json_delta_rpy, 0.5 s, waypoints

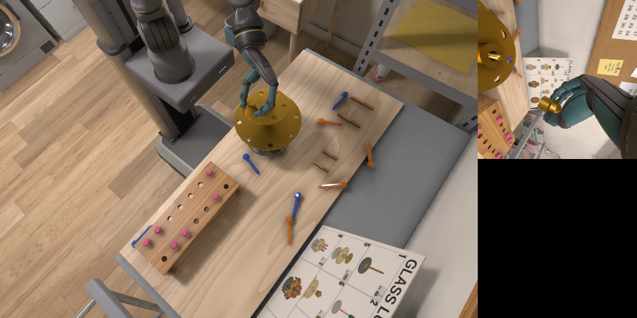R 485 -83 293, 6 -75 -65, 100 6 2, 25, tips 13 21 104, 21 56 105, 5 60 105. Base. Camera 708 -325 804, -30 24 -92, 76 64 -8

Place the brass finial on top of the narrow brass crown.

{"arm": {"position": {"x": -13.2, "y": 80.9, "z": -38.3}, "rotation": {"roll": -12.0, "pitch": -0.1, "yaw": 2.6}, "grip": 0.12, "thumb": {"thumb_x": 0.2, "thumb_y": 10.5, "thumb_z": -2.7}, "index": {"index_x": -0.7, "index_y": -4.1, "index_z": -1.0}, "middle": {"middle_x": 0.0, "middle_y": -5.2, "middle_z": -1.0}}, "base": {"forward": -0.1, "left": 0.2, "turn_left": 0.0}}
